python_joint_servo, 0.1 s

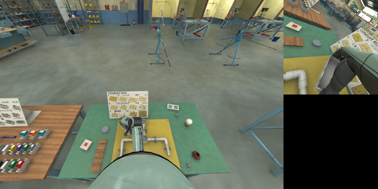R joints -6 -1 111 23 -81 -38, 511 139 83, 0 0 -100, 69 72 0, 115, tips 19 -18 144, 28 133 145, 5 131 147, -16 131 143. Torso joints 799. Base. Head 0 45. Camera 112 0 910, 71 0 -71, 0 -100 0
arm.servo_j([-0.103, -0.025, 1.939, 0.406, -1.408, -0.662])
arm.gripper.move(0.115)
arm.move_thumb(0.019, -0.018, 0.144)
arm.move_index(0.028, 0.133, 0.145)
arm.move_middle(0.005, 0.131, 0.147)
arm.move_ring(-0.016, 0.131, 0.143)
torso.move(0.799)
base.move(0.000, 0.000, 0.000)
head.move(-0.001, 0.784)

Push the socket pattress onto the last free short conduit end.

arm.servo_j([-0.103, -0.024, 1.937, 0.406, -1.408, -0.663])
arm.move_thumb(0.016, -0.007, 0.146)
arm.move_index(0.027, 0.122, 0.148)
arm.move_middle(0.005, 0.124, 0.149)
arm.move_ring(-0.016, 0.125, 0.145)
torso.move(0.824)
